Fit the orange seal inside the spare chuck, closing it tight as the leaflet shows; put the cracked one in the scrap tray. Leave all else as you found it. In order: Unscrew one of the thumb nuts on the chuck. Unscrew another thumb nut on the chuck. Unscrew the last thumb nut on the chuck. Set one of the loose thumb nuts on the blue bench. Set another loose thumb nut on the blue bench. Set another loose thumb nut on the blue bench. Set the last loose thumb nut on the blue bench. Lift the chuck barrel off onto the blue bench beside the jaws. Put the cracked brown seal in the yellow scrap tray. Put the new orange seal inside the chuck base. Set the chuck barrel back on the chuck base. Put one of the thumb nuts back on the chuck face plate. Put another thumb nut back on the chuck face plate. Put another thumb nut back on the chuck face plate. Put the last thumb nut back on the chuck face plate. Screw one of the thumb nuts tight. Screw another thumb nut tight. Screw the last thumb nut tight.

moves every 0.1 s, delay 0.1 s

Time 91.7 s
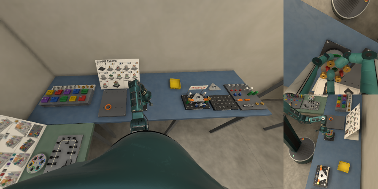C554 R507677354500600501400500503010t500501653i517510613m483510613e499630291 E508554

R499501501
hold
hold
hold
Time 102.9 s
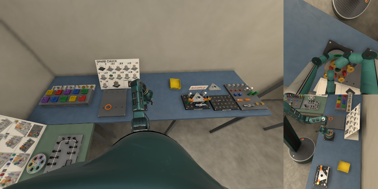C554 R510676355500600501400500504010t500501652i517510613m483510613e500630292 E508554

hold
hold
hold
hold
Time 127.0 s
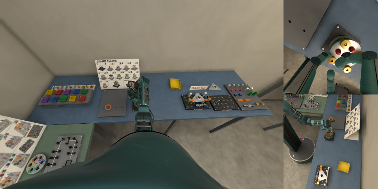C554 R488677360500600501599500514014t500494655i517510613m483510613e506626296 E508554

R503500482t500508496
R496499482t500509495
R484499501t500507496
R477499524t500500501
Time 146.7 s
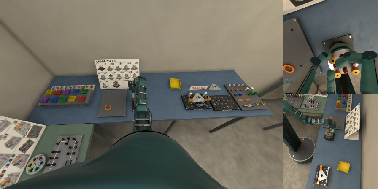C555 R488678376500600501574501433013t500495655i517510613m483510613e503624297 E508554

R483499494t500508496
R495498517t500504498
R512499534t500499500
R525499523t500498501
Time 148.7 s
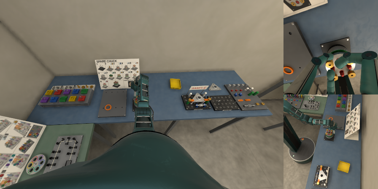C554 R492678379500600500574500433010t500500652i517510613m483510613e505622300 E508554

R486502491
R485503488t500504498
R487502485t500506497
R484500486t500507497
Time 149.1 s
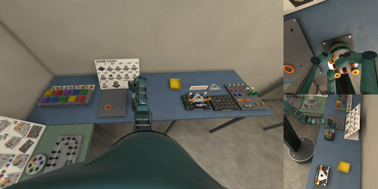C555 R488677375500600501574501433013t500495655i517510613m483510613e503625296 E508554

R483499494t500508496
R495498516t500504498
R512499533t500499500
R524500523t500498501
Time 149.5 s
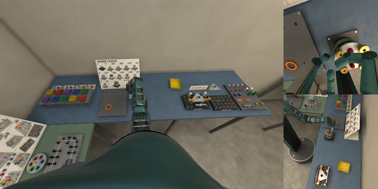C554 R483677377500600500574500433011t500502651i517510613m483510613e501624300 E508554

R528501501
R515501485
R499499482
R490500487
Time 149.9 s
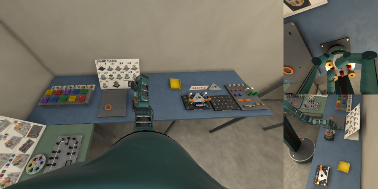C554 R492678379500600500574500433010t500500652i517510613m483510613e505622300 E508554

R486502492
R485503489t500504498
R487502484t500506497
R484500485
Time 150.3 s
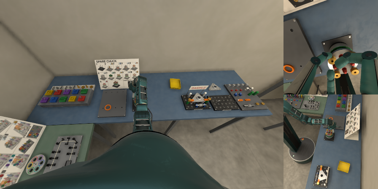C555 R488677376500600501574501433013t500495655i517510613m483510613e503624296 E508554

R482499493t500508496
R494498516
R512499534t500500501
R525500524t500498501
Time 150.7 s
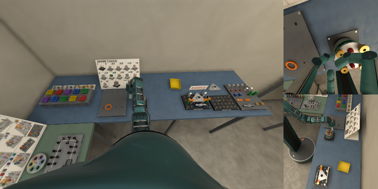C554 R483677377500600500574500433011t500502651i517510613m483510613e501624300 E508554

R529501502
R519500492
R507498494
hold
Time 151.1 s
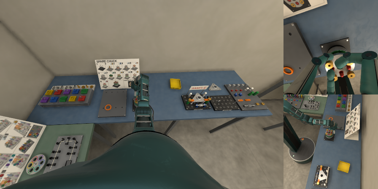C554 R493678380500600500574500433010t500500652i517510613m483510613e505620302 E508554

hold
hold
hold
hold
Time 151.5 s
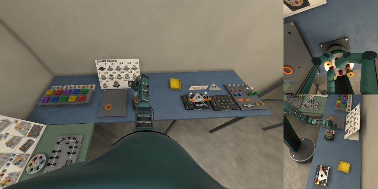C554 R493677380500600500574500433010t500500652i517510613m483510613e506621302 E508554

R501499499
hold
hold
hold
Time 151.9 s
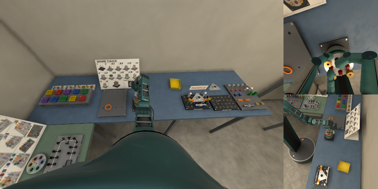C554 R493677380500600500574500433010t500500652i517510613m483510613e505621303 E508554

R495501493
R491501487
R489501488
R488501490
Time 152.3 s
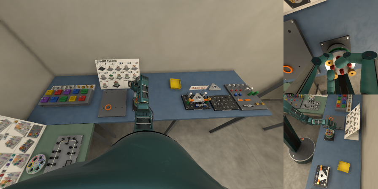C554 R491677378500600501574500433010t500500653i517510613m483510613e505623299 E508554

R487502487
R488502485t500505498
R484501487
R483499495t500508496
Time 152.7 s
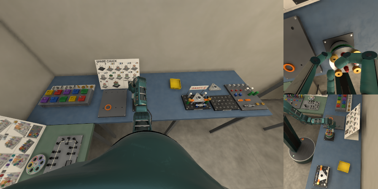C554 R487678374500600501574500433014t500494655i517510613m483510613e503625296 E508554

R495498516
R512499533t500501500
R525500522t500499501
R529501500
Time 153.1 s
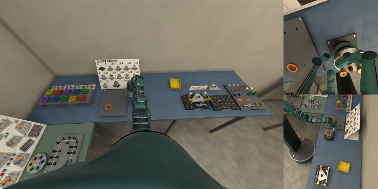C554 R485677381500600500574500433011t500502652i517510613m483510613e502620303 E508554

R515501486t500499500
R498499483
R489500487
R487502491
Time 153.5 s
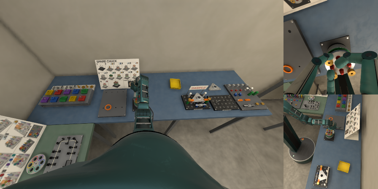C554 R491677378500600501574500433010t500499653i517510613m483510613e504623300 E508554

R486503488t500504498
R488502485
R484500486t500507497
R482499494t500508496
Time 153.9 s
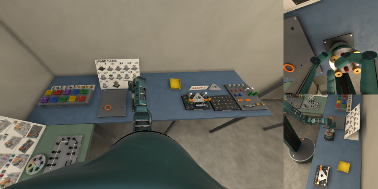C555 R487678374500600501574500433013t500494655i517510613m483510613e503625295 E508554

R495498516
R512499533t500501500
R525500523t500498501
R528501501
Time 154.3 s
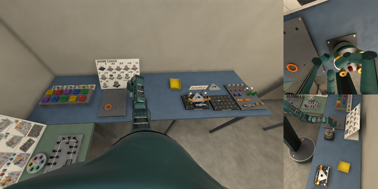C554 R485677381500600500574500433011t500502651i517510613m483510613e502620303 E508554

R515501485
R498500482
R489500487
R486502492
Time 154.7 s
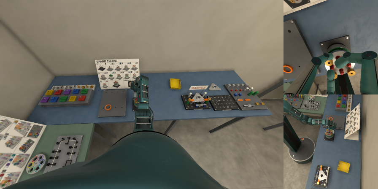C554 R491677378500600501574500433010t500499653i517510613m483510613e504623300 E508554

R486503489t500504498
R488501485t500506497
R484500485
R482499493t500508496
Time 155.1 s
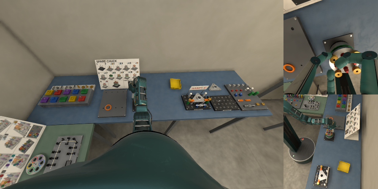C555 R487677374500600501574500433013t500495655i517510613m483510613e503625296 E508554

R495498516
R512499534t500500501
R524500523t500498501
R528501501
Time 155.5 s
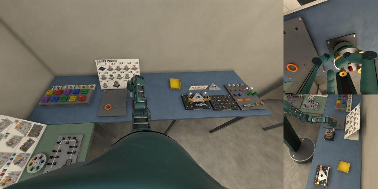C554 R485677381500600500574500433011t500502652i517510613m483510613e502620303 E508554

R515501485
R499499482
R490500487
R486502492
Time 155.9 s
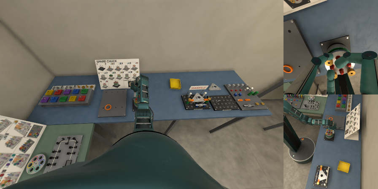C554 R491677378500600501574500433011t500499653i517510613m483510613e504623300 E508554

R485503489t500504498
R487502484
R484500485t500507497
R482499493
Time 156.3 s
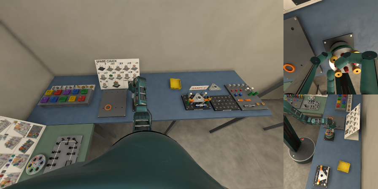C555 R487677374500600501574500433013t500495655i517510613m483510613e503625295 E508554

R495498516t500505498
R512499534t500499500
R525500523
R529501502
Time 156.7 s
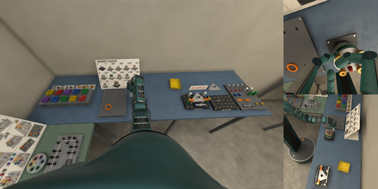C554 R485677381500600500574500433011t500502652i517510613m483510613e502620303 E508554

R519500492
R507498494
hold
hold
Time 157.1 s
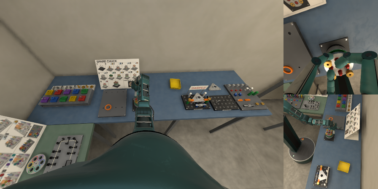C554 R493677380500600500574500433010t500500652i517510613m483510613e505621303 E508554

hold
hold
R496500493
R491500486
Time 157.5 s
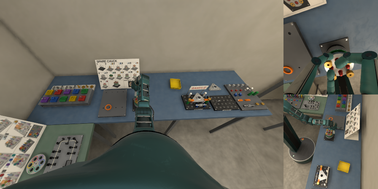C554 R493677380500600500574500433010t500500652i517510613m483510613e506621302 E508554

R488501487
R487502491t500501500
R487503488
R489502485
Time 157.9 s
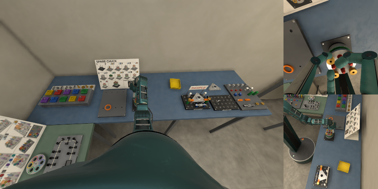C554 R489677377500600501574501433013t500495655i517510613m483510613e503624298 E508554

R485500487t500507497
R483499495499500500500t500509496
R495498517t500504498
R512499534t500500499
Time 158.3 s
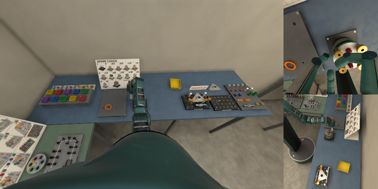C554 R483677374500600500574500433010t500501652i517510613m483510613e501626297 E508554

R525500522t500498501
R528501500
R515501485
R499499482
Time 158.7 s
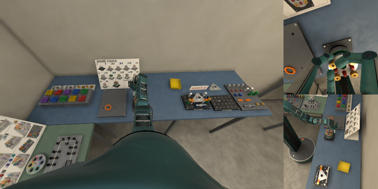C555 R491678380500600499574499433010t500500653i517510613m483510613e505620302 E508554

R490500487
R487502492
R485503489t500504498
R487502484t500506497
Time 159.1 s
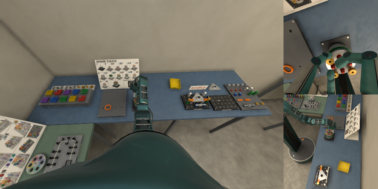C554 R489677377500600501574501433012t500496655i517510613m483510613e503624298 E508554

R484500485t500507496
R482499493t500508495
R495498517t500504497
R512499534t500499501
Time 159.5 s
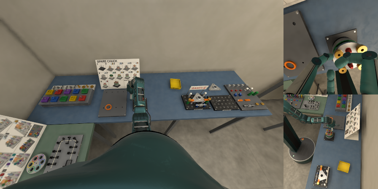C554 R483677374500600500574500433011t500501652i517510613m483510613e501626297 E508554

R525500523
R528501500
R515501485
R498500482
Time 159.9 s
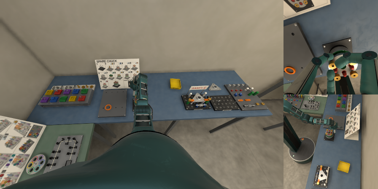C555 R491677380500600499574499433010t500500652i517510613m483510613e505620302 E508554

R489500487
R486502492
R485503489t500503498
R487502484t500505497
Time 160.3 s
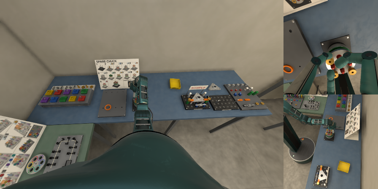C554 R489677377500600501574501433012t500496655i517510613m483510613e503624298 E508554

R484500485t500507496
R482499493t500508496
R495497516
R512499534t500500501
